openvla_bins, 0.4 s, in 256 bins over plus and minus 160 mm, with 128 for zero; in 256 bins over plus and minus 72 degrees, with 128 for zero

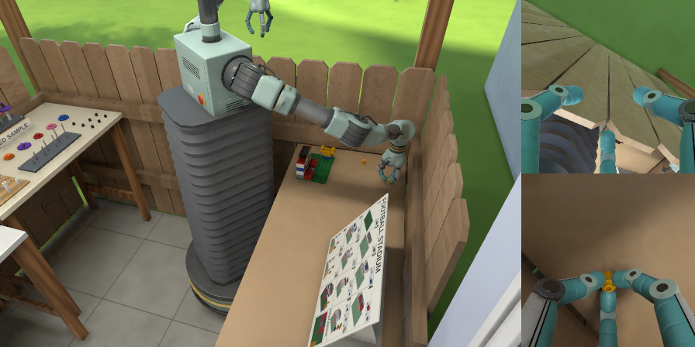R 533 22 1487, 4 77 64, -20 -62 76, 10, tips 0 -12 146, 11 7 146, -12 7 146. L 0 -640 1614, 4 77 64, 75 -45 49, 60, tips 0 38 146, 33 -19 147, -33 -19 147. Base. Camera 1014, -5 -77 -64

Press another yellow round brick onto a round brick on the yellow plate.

127 118 120 128 128 128 0 128 128 128 128 128 128 128 128 128 128 128 128 128 128 128 107 128 128 128 128 128 128 128 128 128 128 128 128
